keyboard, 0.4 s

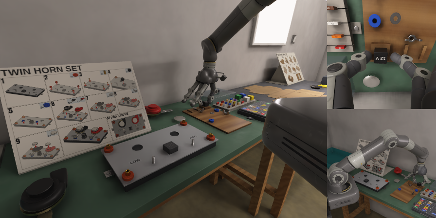R 225 279 857, -2 100 -1, -83 -3 -56, 39, tips 0 -33 176, 30 122 159, 0 30 178, -30 124 157. Camera 327, 0 36 93, 100 0 0

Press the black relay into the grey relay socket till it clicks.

> x11 thumb 0 6 0 index 0 -1 1 middle 0 -5 0
